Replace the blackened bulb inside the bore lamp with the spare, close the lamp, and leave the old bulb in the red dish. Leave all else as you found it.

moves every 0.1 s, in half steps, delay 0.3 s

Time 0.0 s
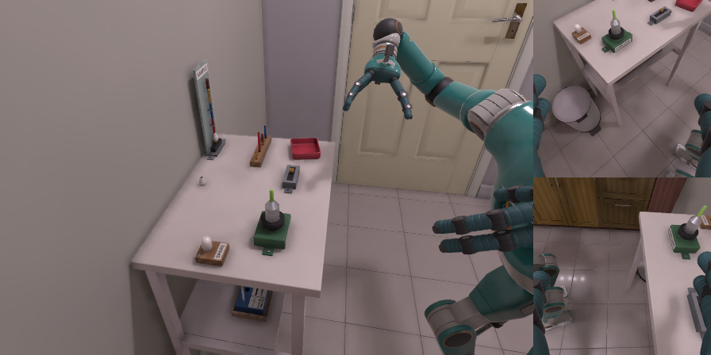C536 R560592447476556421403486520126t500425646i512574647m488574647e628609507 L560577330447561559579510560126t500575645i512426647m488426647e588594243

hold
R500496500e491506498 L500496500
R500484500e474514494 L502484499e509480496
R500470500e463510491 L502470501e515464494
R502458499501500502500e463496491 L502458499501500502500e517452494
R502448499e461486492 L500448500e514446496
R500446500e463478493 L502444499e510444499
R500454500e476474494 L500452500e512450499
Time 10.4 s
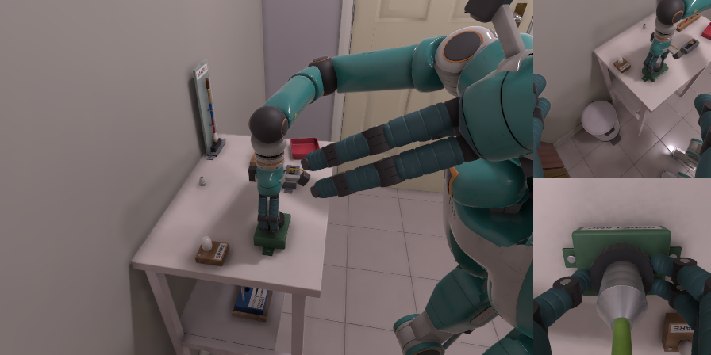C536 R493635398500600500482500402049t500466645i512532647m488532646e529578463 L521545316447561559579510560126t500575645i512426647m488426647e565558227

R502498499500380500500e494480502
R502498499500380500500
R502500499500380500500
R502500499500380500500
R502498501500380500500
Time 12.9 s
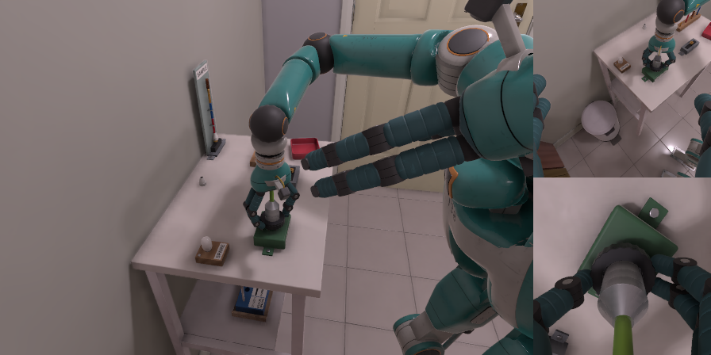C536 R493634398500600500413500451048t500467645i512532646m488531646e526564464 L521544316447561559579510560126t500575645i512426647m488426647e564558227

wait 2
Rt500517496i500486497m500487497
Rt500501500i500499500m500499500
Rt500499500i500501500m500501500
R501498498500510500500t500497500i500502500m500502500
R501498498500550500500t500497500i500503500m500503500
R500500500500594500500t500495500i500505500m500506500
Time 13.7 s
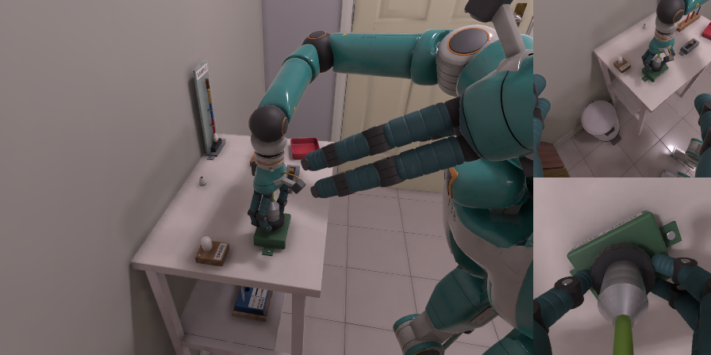C536 R493634398500600500441500419049t500466645i512533647m488532646e525563464 L521544316447561559579510560126t500575645i512426647m488426647e564558227

R500500500502614499500m500506500
R500500500502618499500m500504500
R498500501500618500500
R500500500500618500500e502502501
R500500500502618499500
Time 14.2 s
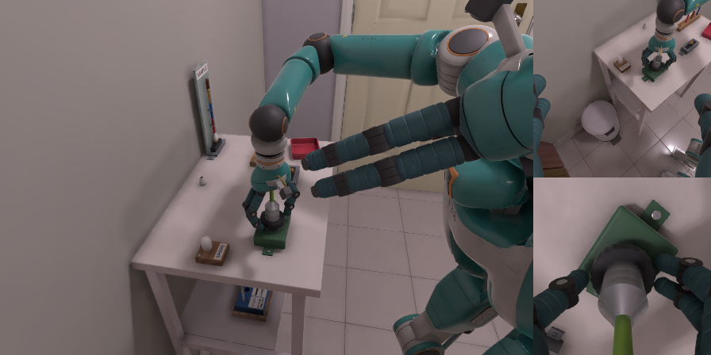C536 R493634397500600500406500466060t500461645i512538647m488538646e526564463 L521544316447561559579510560126t500575645i512426647m488426647e564558227

R500500500502618499500
R500502500500618500500
R500500500501618502500
R500500500502618499500
R500500500500618500500
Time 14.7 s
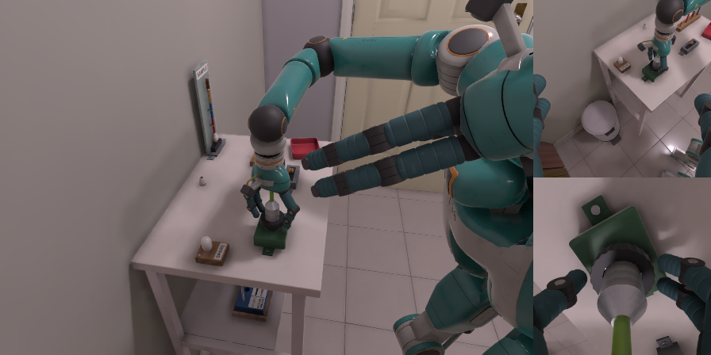C536 R493634397501600500428500570063t500460645i512539647m488539646e526566463 L521544316447561559579510560126t500575645i512426647m488426647e565558227

R500500500500616500500e500502500
R500500500502618499500
R500500500502618499500
R499500498501618502500
R500500500500618500500
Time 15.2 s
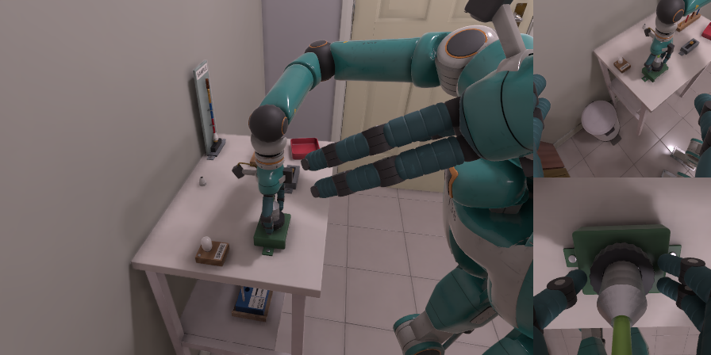C536 R493634397500600500541500591063t500460645i512539647m488539646e526569464 L521545316447561559579510560126t500575645i512426647m488426647e564558227

R500498500500618500500
R500500500502618499500
R500500500502618499500
R500500500500618500500e502506499
R500500500500618500500
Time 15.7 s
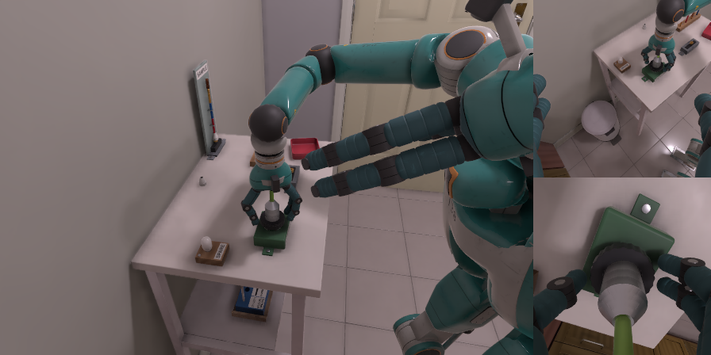C536 R493634397500600500600500503063t500460645i512539647m488539646e527572464 L521544316447561559579510560126t500575645i512426647m488426647e564558227

R500500500500618500500
R499502498500618500500
R499500498500618500500
R501500502502610499500t500504500i500496500m500496500
R500500500500568500500t500505500i500495500m500495500
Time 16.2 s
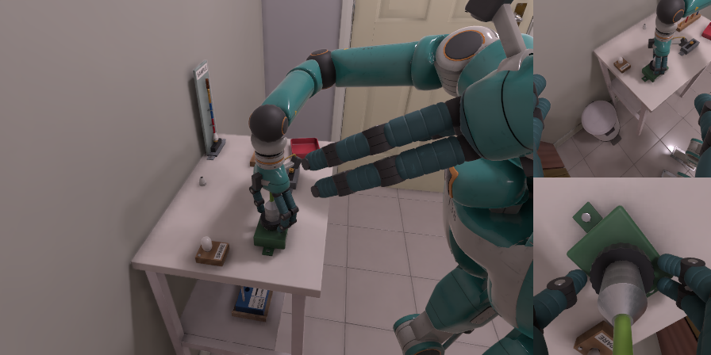C536 R493634397500600500547500412063t500460645i512539647m488539646e528575463 L521545316447561559579510560126t500575645i512426647m488426647e565558227

Rt500505500i500495500
Rt500505500i500495500m500495500
Rt500499500i500495500m500495500
R500500500500498500500t500499500i500495500m500495500
R500500500500490500500i500499500m500495500
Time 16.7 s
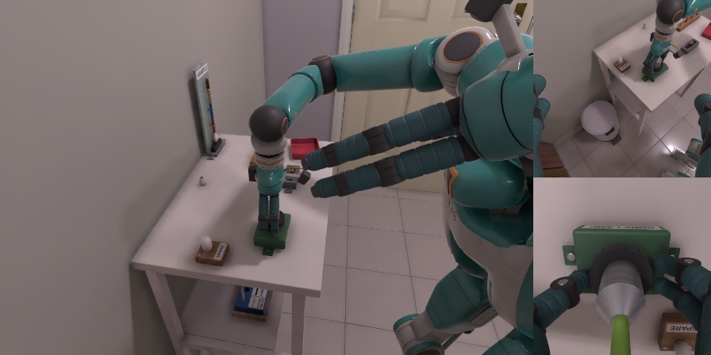C536 R493634397500600500485500401055t500463645i512535647m488536646e528577463 L521544316447561559579510560126t500575645i512426647m488426647e565558227

R500500500500448500500t500503500i500498500m500499500
R501500502500404500500t500510498i500494498m500495499
R501500502500386500500t500517497i500489498m500491498e494480502
R500500500500382500500t500518496i500487497m500488497
R500498500500382500500i500486497m500487497
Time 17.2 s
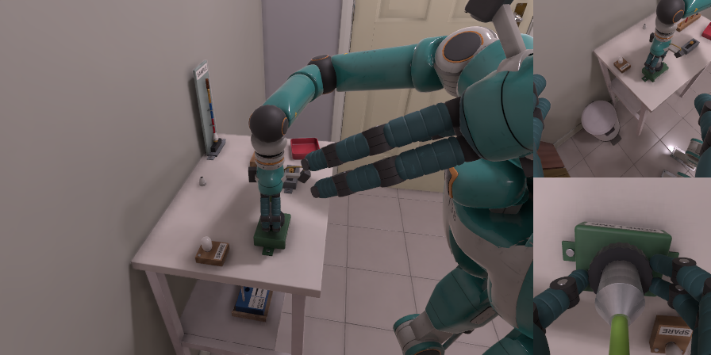C536 R493634397500600500502500400052t500462645i512532647m488531647e528577463 L521544316447561559579510560126t500575645i512426647m488426647e565558227

R500498500500382500500
R500500500500380500500
R500500500500380500500
R500498500498380501500
R500498500498380501500
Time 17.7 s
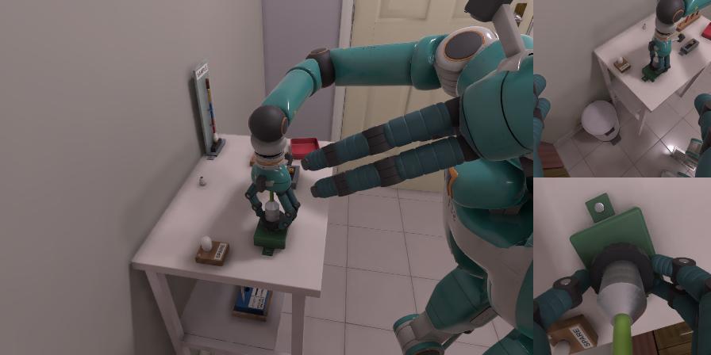C536 R493634397500600500594500467049t500465645i512531646m488531646e527572464 L521544316447561559579510560126t500575645i512426647m488426647e564558227

R500500500500382500500
R500500500500382500500
R500500500500380500500e498484501
R500500500498380501500
R500500500498382501500
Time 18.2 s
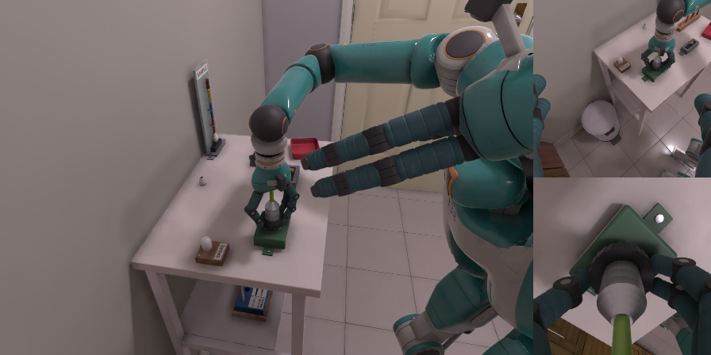C536 R493634397500600500571500571049t500465645i512531646m488531646e527570464 L521544316447561559579510560126t500575645i512426647m488426647e564558227

R500500500500382500500
R499500498500380500500
R499500498499380498500
R500500500498380499500
R499500498498380501500
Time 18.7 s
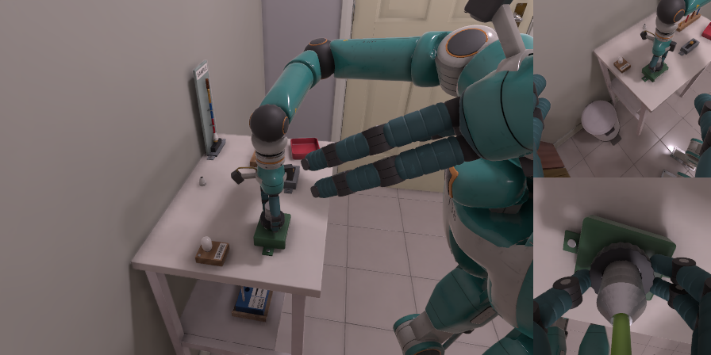C536 R493634398500600500478500597049t500465645i512531646m488531646e526567464 L521545316447561559579510560126t500575645i512426647m488426647e565558227

R499500498498382501500
R502500499499382498500
R502500499499380498500e498486499
R502500499500380500500
R502500499500382500500
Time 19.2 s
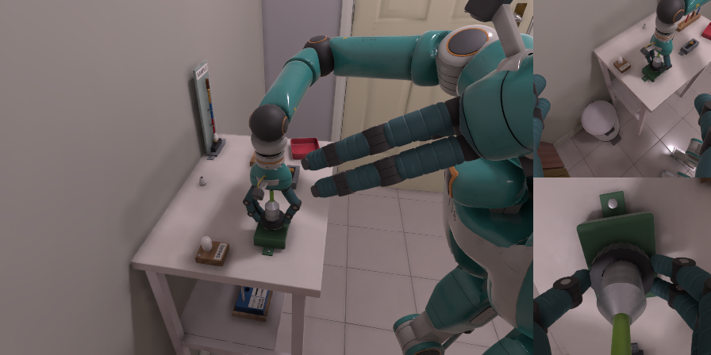C536 R493634398500600500401500511049t500465645i512531646m488531646e526565464 L521544316447561559579510560126t500575645i512426647m488426647e565558227

R502500499499390498500
R502500499499430498500
hold
R502500499500496500500
hold
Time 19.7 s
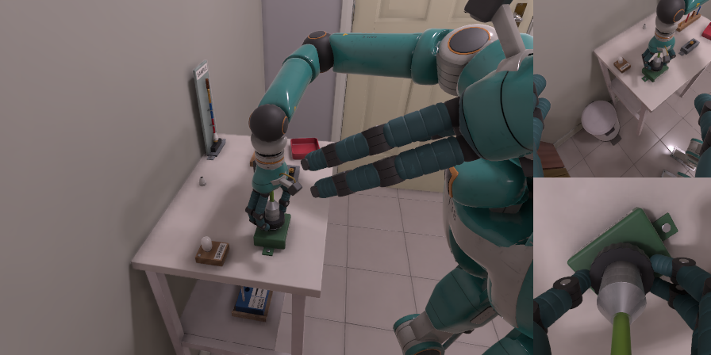C536 R493634397500600500436500423049t500465645i512531646m488531646e525563463 L521545316447561559579510560126t500575645i512426647m488426647e565558227

Rt500513498i500489498m500490498
Rt500504500i500496500m500497500
Rt500499500i500501500m500501500
R501500502t500498500i500502500m500502500
R501500502500510500500t500497500i500503500m500503500
R499500502502552499500t500496500i500504500m500504500
R498500501502596499500i500506500m500506500
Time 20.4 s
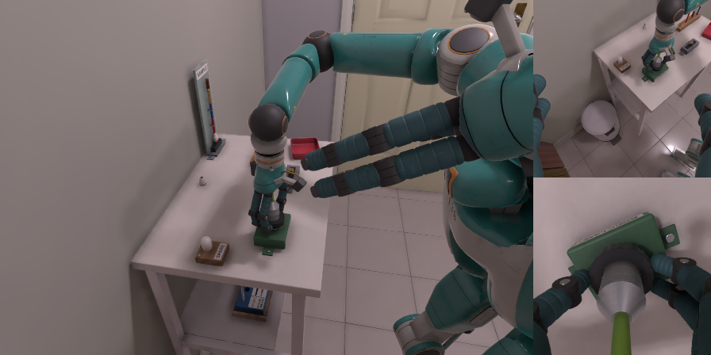C536 R493634397500600500445500416052t500464645i512533647m488532647e526563463 L521544316447561559579510560126t500575645i512426647m488426647e565558227

R500502500500616500500
R500502500500618500500i500503500
R500498500500618500500e500500500
R500500500502618499500
R500500500502618499500
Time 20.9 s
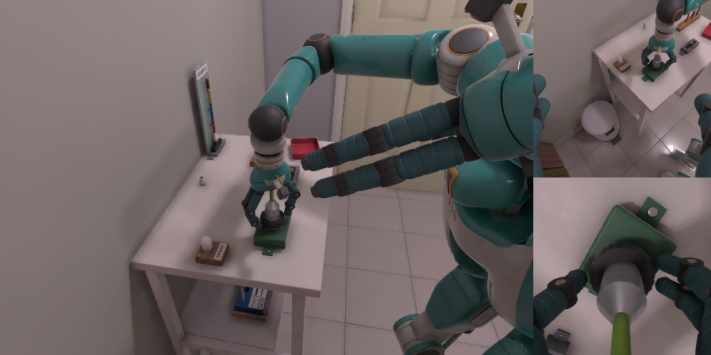C536 R493634398500600500401500483062t500460645i512539647m488539646e526565464 L521544316447561559579510560126t500575645i512426647m488426647e565558227

R500500500500620500500
R500500500501620502500
R500500500502618501500
R500500500502618499500
R498500501500618500500e500504500
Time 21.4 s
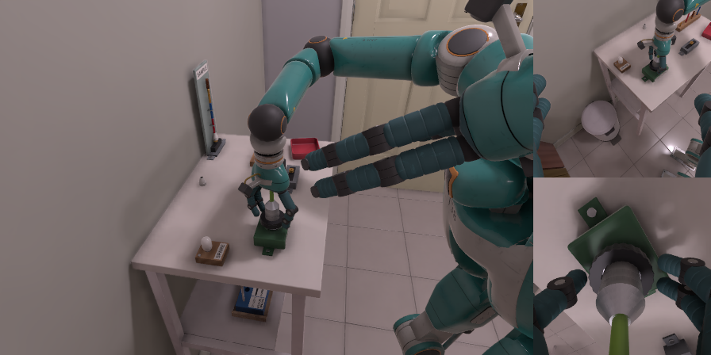C536 R493634398500600500443500582063t500460645i512539647m488539646e526566464 L521544316447561559579510560126t500575645i512426647m488426647e565558227

R500500500500618500500
R500500500500618500500
R500500500502618499500
R499500498502620499500
R499500498500618500500
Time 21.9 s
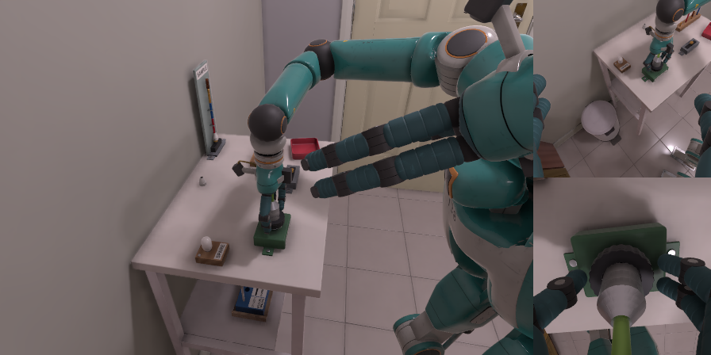C536 R493634398500600500548500588063t500460645i512539647m488539646e527568464 L521544316447561559579510560126t500575645i512426647m488426647e564558227

R500500500501618502500
R500500500502618499500e502504499
R500500500500618500500
R500500500500620500500
R502502499502620499500
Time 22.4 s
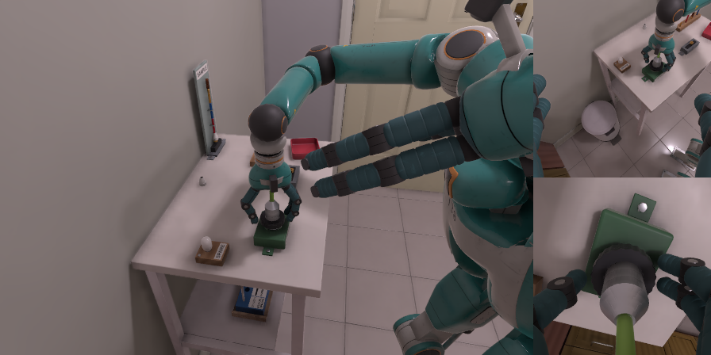C536 R493634398500600500600500506063t500460645i512539647m488539646e527571464 L521544316447561559579510560126t500575645i512426647m488426647e565558227

R500500500502618499500
R500500500500618500500
R498500501500618500500e500508500
R500500500500610500500t500504500i500496500m500496500
R500498500500568500500t500505500i500495500m500495500
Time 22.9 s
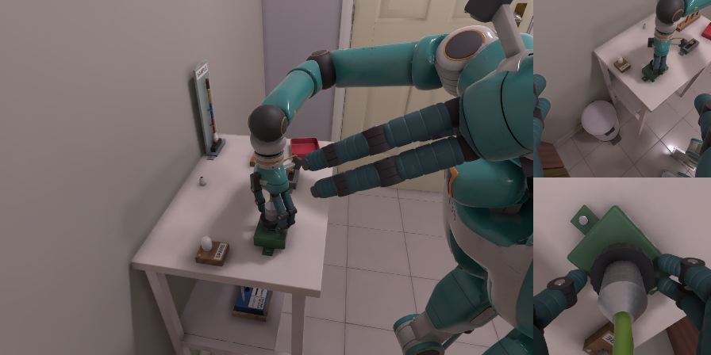C536 R493634398500600500549500413063t500460645i512539647m488539646e528574463 L521545316447561559579510560126t500575645i512426647m488426647e565558227

R500498500500524500500t500505500i500495500m500495500
Rt500505500i500495500m500495500
R500502500500498500500t500499500i500495500m500495500
Rt500499500i500495500m500495500
R500500500500490500500t500501500i500499500m500499500
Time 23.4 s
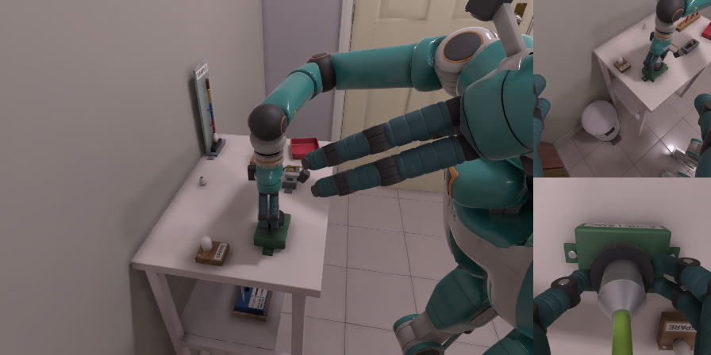C536 R493634398500600500486500401053t500464646i512534647m488534647e528576463 L521544316447561559579510560126t500575645i512426647m488426647e564558227

R500500500500448500500t500509499i500496499m500497499
R501500502500406500500t500516497i500491498m500492498
R500500500500386500500t500519496i500487497m500488498
R500500500500382500500t500517496i500486497m500488498
R500500500500380500500t500517496i500485497m500486498
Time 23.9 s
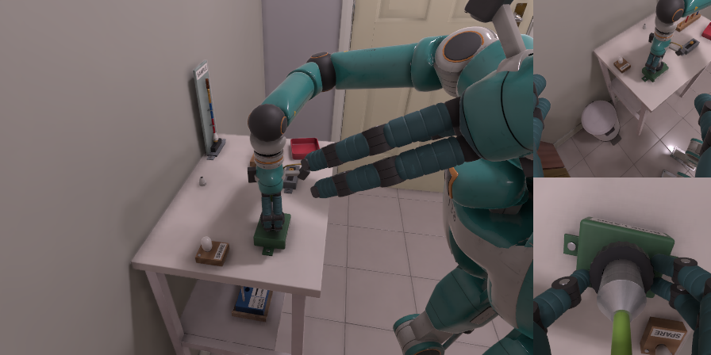C536 R493634398500600500524500403051t500465645i512533647m488533646e528575463 L521545316447561559579510560126t500575645i512426647m488426647e564558227

R501500502500380500500
R501500502500380500500
R501500502500380500500
R501500502500382500500e499482502
R499500504500382500500
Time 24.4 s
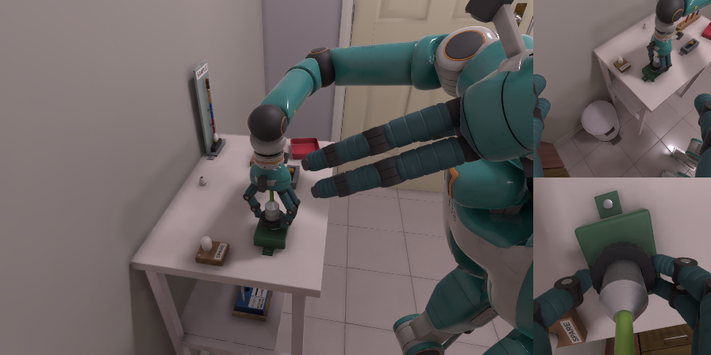C536 R493634397500600500598500480049t500466645i512533647m488532647e527572463 L521544316447561559579510560126t500575645i512426647m488426647e564558227

R499500504500382500500
R499500502500380500500
R497500503498380501500
R497500503498382501500
R497500503500382500500
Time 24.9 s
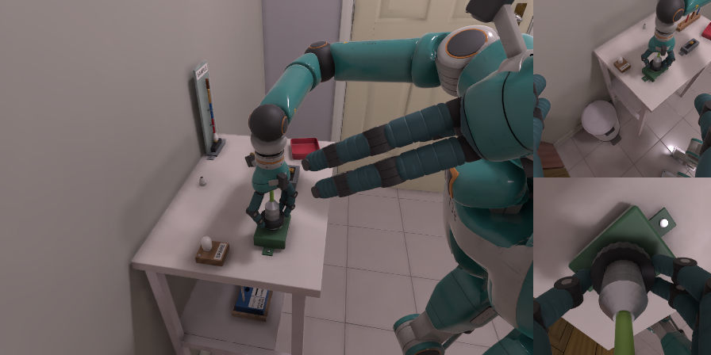C536 R493634397500600500561500580049t500466645i512533647m488532647e526569463 L521545316447561559579510560126t500575645i512426647m488426647e565558227

R497500503500380500500
R496500501498380501500
R496500501498382501500
R496500501498382501500
R496500501498380501500e498486501
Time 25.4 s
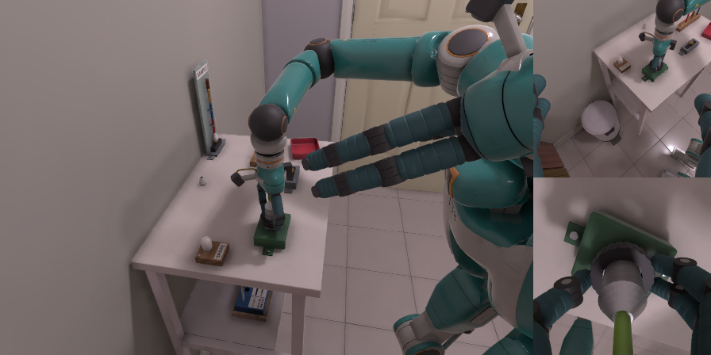C536 R493634398501600500454500589049t500466645i512532647m488532647e526567464 L521544316447561559579510560126t500575645i512426647m488426647e565558227

R496500499498380501500
R498498499498382501500
R498498499498382501500
R498498499499380498500
R500496500500380500500
